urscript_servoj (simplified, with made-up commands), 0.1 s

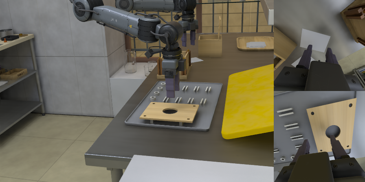R joints 30 9 11 51 -12 -82 -5, 578 -374 87, 0 0 -100, 5 -100 0, 62. L joints 12 0 20 81 -57 -94 -6, 468 302 102, 0 0 -100, -69 -73 0, 42. Torso joints 658. Base. Camera 920 -1506 523, -37 86 -34, 93 37 -7
right: servoj([0.5186, 0.1485, 0.1930, 0.8983, -0.2043, -1.4300, -0.0881])
right: rq_move(87)
left: servoj([0.2031, 0.0016, 0.3419, 1.4181, -0.9911, -1.6461, -0.1034])
left: rq_move(142)
set_torso([0.658])
set_base([0.000, 0.000, 0.0000])

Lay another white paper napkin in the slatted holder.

right: servoj([0.5190, 0.1491, 0.1924, 0.8975, -0.2042, -1.4300, -0.0881])
left: servoj([0.2128, 0.0503, 0.3519, 1.3666, -1.0255, -1.6001, -0.1686])
set_base([0.000, 0.000, 0.0001])
